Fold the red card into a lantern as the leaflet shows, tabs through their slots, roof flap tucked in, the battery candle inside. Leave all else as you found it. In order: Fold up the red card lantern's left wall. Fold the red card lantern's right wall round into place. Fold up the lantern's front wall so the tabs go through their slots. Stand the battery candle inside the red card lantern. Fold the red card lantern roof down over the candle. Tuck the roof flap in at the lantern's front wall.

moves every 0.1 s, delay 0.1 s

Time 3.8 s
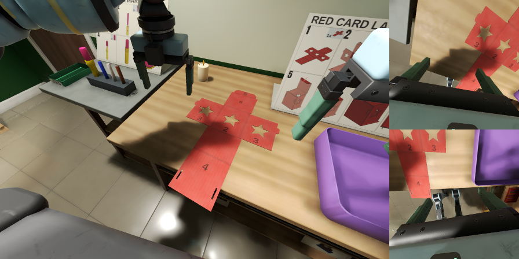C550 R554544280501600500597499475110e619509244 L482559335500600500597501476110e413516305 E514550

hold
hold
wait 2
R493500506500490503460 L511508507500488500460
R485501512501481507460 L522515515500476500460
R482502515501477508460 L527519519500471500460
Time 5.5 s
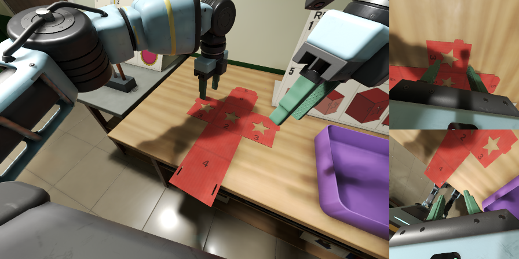C551 R539545291478597495588522543045e613517256 L514580357500600499557501582064e452526310 E514551

hold
hold
hold
L498511503500500501500
L496521505
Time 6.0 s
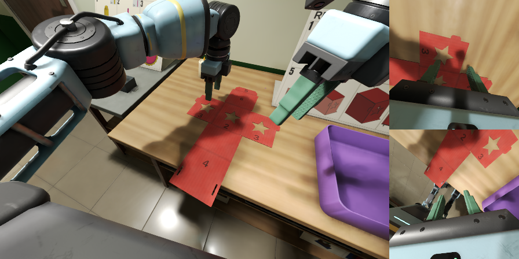C551 R539545291478597495588522543045e613518256 L516582359500600500549500587064e458528309 E514551

L497524504
L498519503
L499515501
L500511500
L500506500
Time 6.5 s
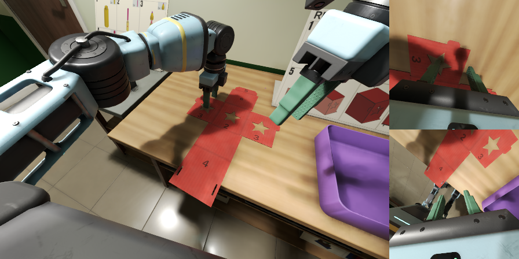C551 R539545291478597495588522543045e613517256 L515592360499600500549500587063e458534309 E514551

hold
hold
L500505500499500500460
L500505500499500500460
L500505499499500501460
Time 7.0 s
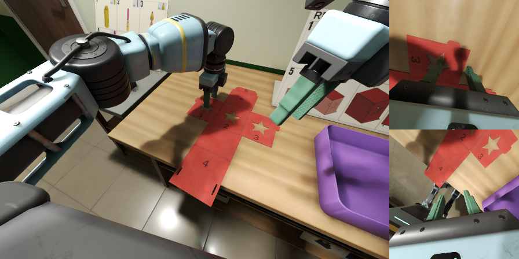C551 R539545291478597495588522543045e613518256 L515592361500600500549500587051e458535310 E514551

L500505499499500501490
L500505499499500500490
L500505499499500500490
hold
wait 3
L501499501500505500500
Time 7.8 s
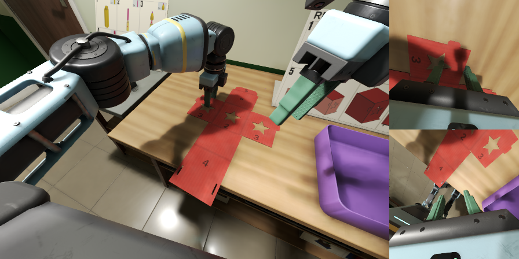C551 R539545291478597495588522543045e613518256 L515592361499600501548500587048e458535310 E514551

L502493503500509499500e504494499
L503488503501512498500
L503487502502515498500
L503490501502516498500
L504492500502516498500
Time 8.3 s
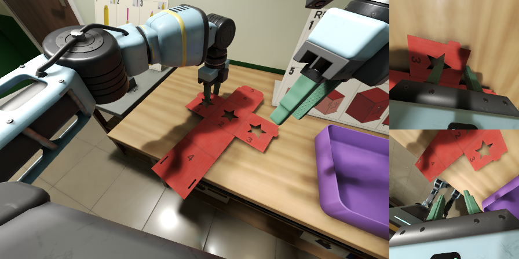C551 R539545291478597495588522543045e613517256 L516588362502600502566497575048e458532309 E514551

L503493500502516497500
L503493500502516497500
R500500500 L502493500503515496500
L502493500504515495500
L499491499505512492500
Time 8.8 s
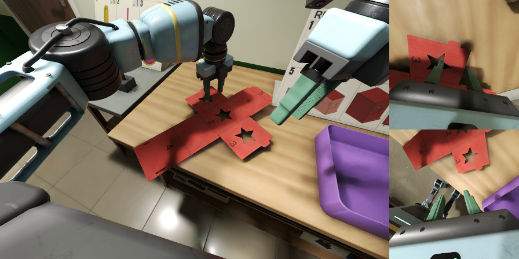C551 R539545291478597495588522543045e613517256 L518584361509599506584490553048e454530310 E514551

L498489498506509489500e464493504
L496488498507505487500
L495487497507502486500
L494487497507500485500
L494487498508500485500
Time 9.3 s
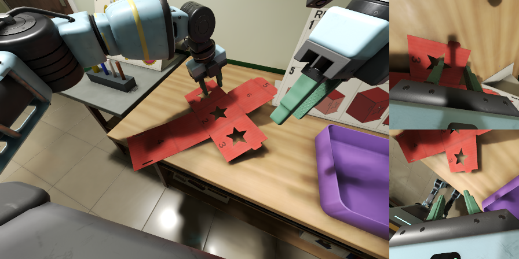C551 R539545291478597495588522543045e613517256 L516578360531594516585465540048e436528312 E514551

L494487497508500485500
L494487497508500485500
L494487497507501485500
L494487497507501485500
L493488496508500485500e468505491
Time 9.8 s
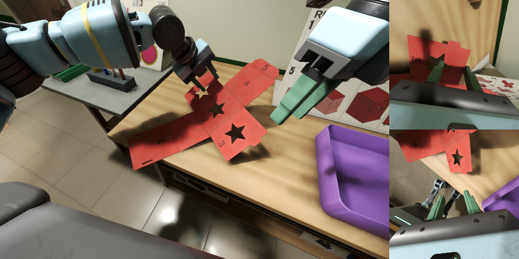C551 R539545291478597495588522543045e613517256 L513571358555579528572438532048e416530310 E514551

L492489496508500485500
L490491495508501485500
R499501501 L489493495507501485500
R495506507 L489493495508501485500
R490512513 L489493494508501485500
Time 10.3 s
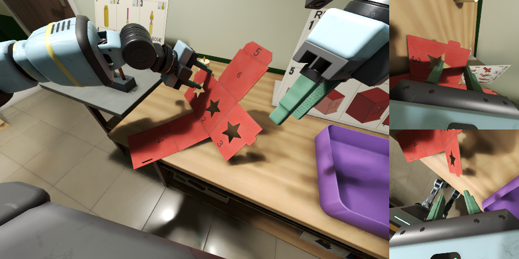C551 R538545292478597495588522543045e613517256 L508566356574556538552417521048e399536304 E514551

R488515516 L488493494508500485500
R488515517 L488493494508500485500
R488514517 L488493494508501485500
R488513515 L489493494507501486500
R493508509 L493495496504501491500
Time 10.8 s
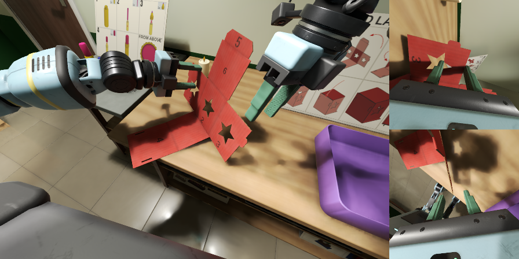C551 R532553300478597495588522543045e607521262 L502562352586528543527404508048e386545297 E514551

hold
L500500500
R500500500
R498501500
R493505496500502500500
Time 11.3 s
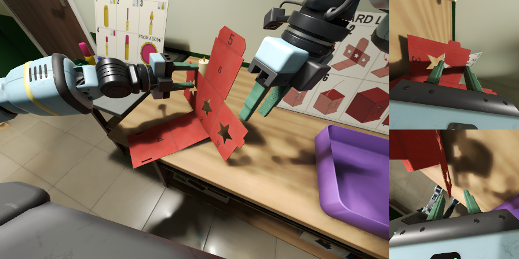C551 R531554302478597495588522543045e605522264 L501561351588522543522403505048e384548294 E514551

R488509492499503500500 L500500500
R488514493499503499500e496501503
R490517496
R493519498500501500500
R495518498
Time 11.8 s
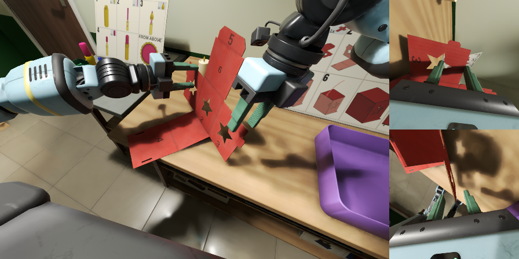C551 R526561299479598495589521540045e604523265 L501561351588522543522403505048e384548295 E514551

R498511499
hold
hold
R500500500
R500500500500500500460
R500500500500500500460
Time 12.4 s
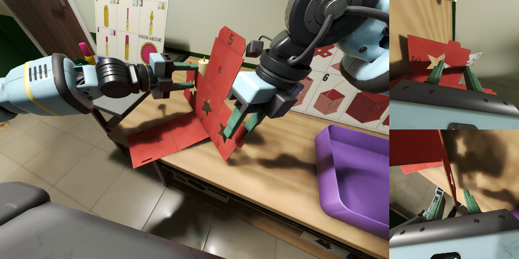C551 R525565299478598495589522539044e604525266 L501561351588522543522403505048e384548294 E514551

R500500500500500500463
hold
hold
hold
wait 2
L500500500501500500510
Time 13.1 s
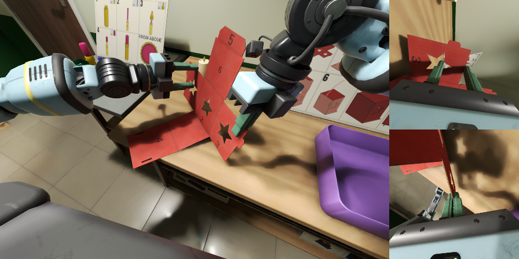C551 R525565299478598495589522539001e604525266 L501561351587522543522403505048e384548295 E514551

L500500500501500500508
hold
hold
L499499500
L498499499
L495499497
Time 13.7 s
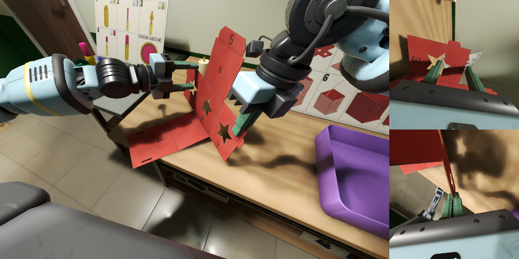C551 R525565299478597495589522539001e604525266 L500561351587522543522403505056e384548294 E514551

L491498496
L492498497498501500500
R499500500500500499500 L495500501496502500500
L496499506496501500500e500476501
R499500500501500499500 L495499509495501501500e502479502
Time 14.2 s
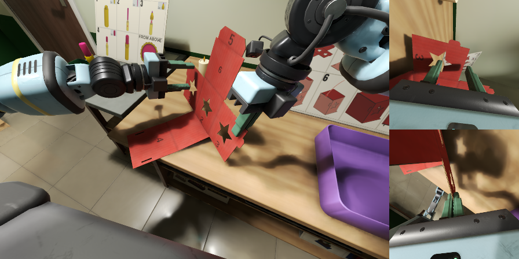C551 R525565299479598495589522539001e603525266 L497560350588523541522403507056e381544293 E514551

R500500499501500499500 L496499508495501501500e501487501
R499500499501500498500 L497498507495502500500e503493502
L497498507495502500500e501501501
R499501500 L497499507494502500500e502509502
R500501500500500499500 L497500507494502500500e502511502
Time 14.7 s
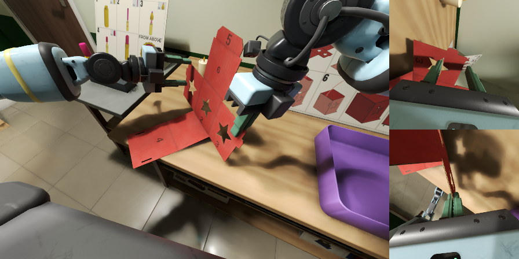C551 R524565299481598496590519539001e603524266 L495559355589527537523404515056e382538294 E514551

R499500500501500498500 L497498507495502499500e501508501
L496499507495502499500e504507503
R498500499501499498500 L492499515489504500500
R497501499502499496500 L486497527480508501500
R496501499503499494500 L487496530476510500500
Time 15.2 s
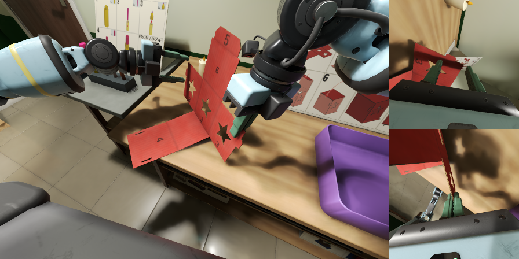C551 R524565299483599497590517540001e601524267 L492559360590531529524407527056e384543295 E514551

R497501500503500495500 L492495527478510499500
R497501499502500496500 L497497523479509499500e540506521
R498501499502500496500 L506500518481507499500e544508521
R497501499502499496500 L516505513483506499500e548508519
R497501499502499496500 L521504511484506498500e554505517
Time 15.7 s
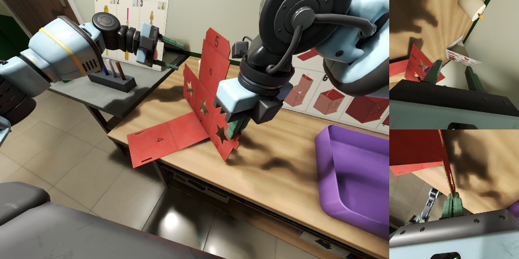C551 R522565298492600502591507541001e597521268 L489557373593536499530424557056e404546306 E514551

R497501498502500496500 L521505498481507499500e548506512
R497502498502500495500 L519507480476508500500e529510505
R492501497502506496500 L509505476476505502500
R487500494502517499500 L496501485481499504500
R484500493502524501500e489490502 L486498491485495505500
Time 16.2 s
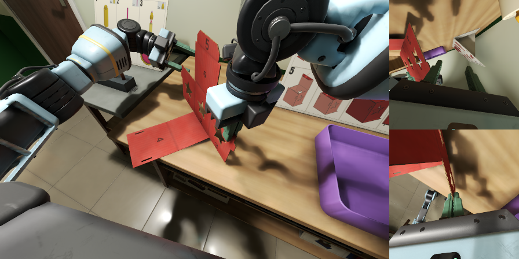C551 R519566297500600505592498539001e593518270 L499559369592530475538450578056e422550311 E514551

R483500494503526502500e489488501 L483497489486494506500
R483499495503526503500 L482496485486494506500
R483500496503526504500 L483496482486495506500
R483500498504526505500 L486495481488495506500
R484500499504525505500 L488495479491495506500
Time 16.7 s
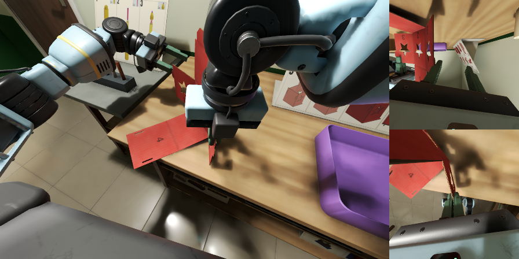C551 R511566294499599511600502493001e587513271 L490558362591533476533477592056e407551307 E514551

R484500501504525505500 L490495475496496505500
R485501502504525506500 L492495472501499503500
R486501504505525507500 L493496470504500502500
R487501505505525507500 L495497469505500503500e474495484
R488501506505525508500 L497498469506500503500e477492485
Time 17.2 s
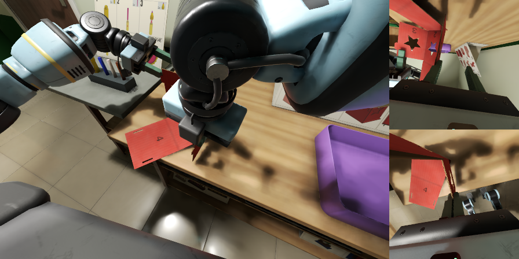C551 R502566295496598521585515449001e581510272 L485556348590539479529484594056e391549300 E514551

R489502506505525509500 L500499471506501503500
R491503507505525510500 L503503472506501503500
R493503508505524510500e497496499 L506505472507500503500
R495502506503518508500e499497499 L506504479505500502500
L503501490
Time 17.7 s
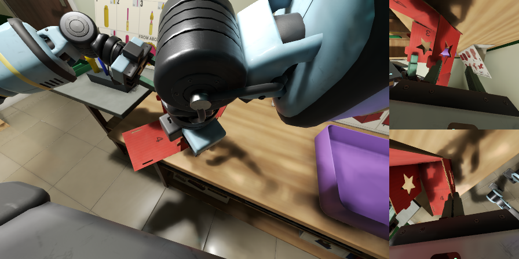C551 R497567298491594533549533419001e578508272 L486556332587546484530475592056e381547292 E514551

R500500501500502501500
hold
hold
R501501499500499499500 L501501498
L501502497
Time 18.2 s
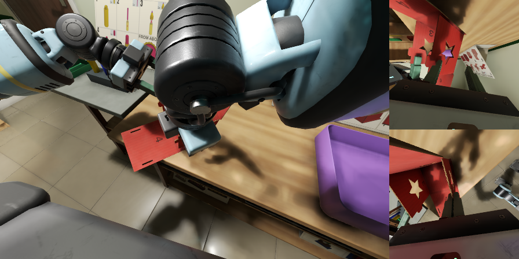C551 R496567299490593535542535416001e578508272 L487557330587547485530473592056e380546292 E514551

R500505501500499499500 L500504499
R499508503 L500506501
R499507503 L500504502
hold
hold
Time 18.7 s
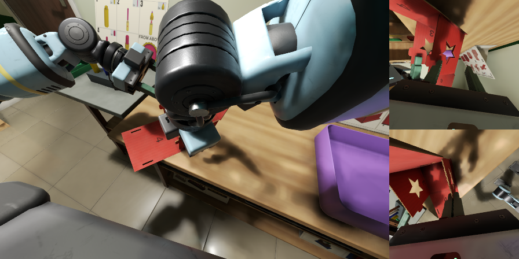C551 R496569299491593534544535417001e578509273 L487558330587547485530473592056e380547292 E514551

R500502500
R500500499 L500500500
R500499499
R500499500 L500499499
R500501501
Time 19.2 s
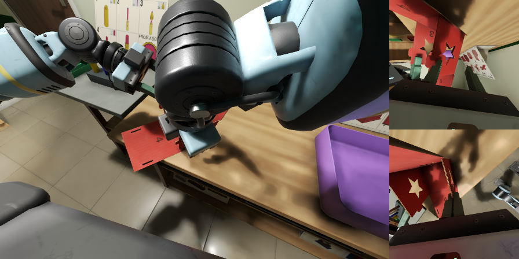C551 R496568299491593534544535417001e578508272 L487558330587547485530474592056e380547292 E514551

R499504502 L500502500
hold
hold
R500503501500500500500 L482509506500499500500
L463518511500498500500
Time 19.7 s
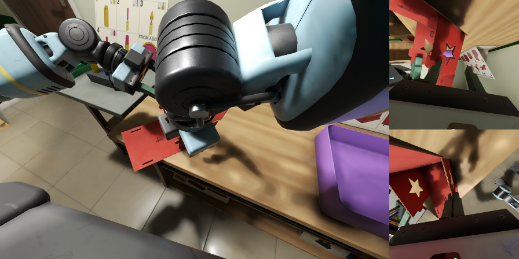C551 R496569299491593535544535417001e578509272 L486559330587547485530473591056e380547292 E514551

L458526511
L464531508e485504483
L468535507
L469534507
L470534504
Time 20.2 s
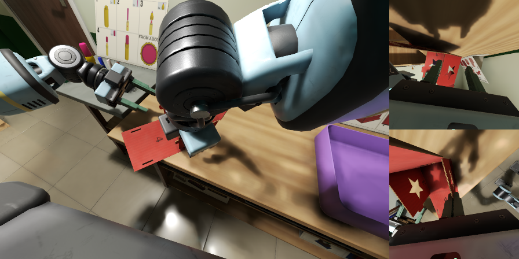C551 R496569299490593535543535417001e578509272 L466574334587547486529473592056e372550283 E514551

L474531501
L485523493
L495514485
L501507479
L502502477
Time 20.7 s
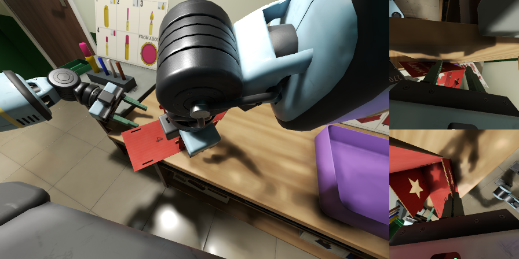C551 R496569299490593535543535417001e578509272 L458587331587547486529473592056e367553276 E514551

L503493476
L504483477
L508473481
L514466485
L522466488
